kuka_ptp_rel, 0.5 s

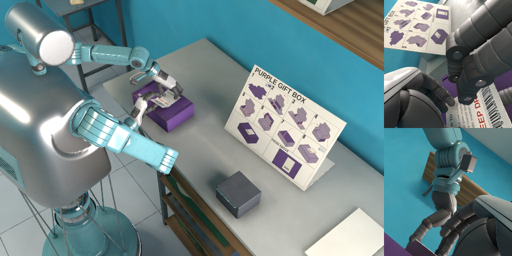R joints 41 20 -98 95 -76 -99 105, 468 -66 911, 96 -9 -27, 27 -3 96, 32, tips 16 20 124, 21 67 125, 4 67 125. L joints 70 9 -75 77 54 -53 -8, 545 -73 889, 22 5 -97, -34 94 -2, 37, tips 18 -20 125, 22 -73 125, 4 -72 125. Torso joints 313. Base. Camera -386 -962 2091, 52 43 -74, 63 -78 -1

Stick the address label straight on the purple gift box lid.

R: PTP_REL {A1 -1.93, A2 0.31, A3 1.32, A4 1.23, A5 -2.03, A6 0.55, A7 -1.32}
R: GRIP(16.1)
R: SET_thumb({thumb_x -0.8, thumb_y 4.5, thumb_z -0.5})
L: PTP_REL {A1 0.98, A2 0.23, A3 -1.49, A4 -0.04, A5 0.83, A6 0.89, A7 0.76}
L: GRIP(36.2)
L: SET_thumb({thumb_x -2.5, thumb_y -0.8, thumb_z -1.0})
L: SET_index({index_x -1.0, index_y 0.4, index_z -0.1})
